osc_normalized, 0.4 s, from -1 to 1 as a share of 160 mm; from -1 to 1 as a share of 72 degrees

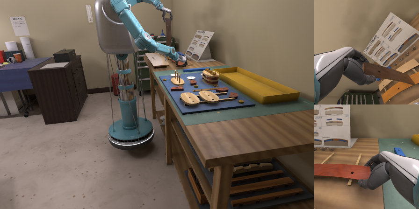R 497 -102 885, 8 67 -74, 99 -16 -5, 38, tips 16 20 124, 21 80 125, 4 68 123. L 469 304 1241, 12 29 -95, -98 -10 -15, 37, tips 15 -19 124, 21 -78 125, 5 -64 122. Base. Camera 79 -1714 1266, 11 90 -41, 99 -14 -5

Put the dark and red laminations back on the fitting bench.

[-0.002, 0.002, -0.005, 0.004, 0.001, 0.002, 0.14, -0.016, -0.163, 0.044, 0.011, 0.158, 0.032, -0.008, 0.030, 0.010, 0.000, 0.000, 0.000, 0.000, 0.000, 0.000, 0.55, 0.000, 0.000, 0.000, 0.000, 0.000, 0.000, 0.000, 0.000, 0.000, 0.000, 0.000, 0.000]
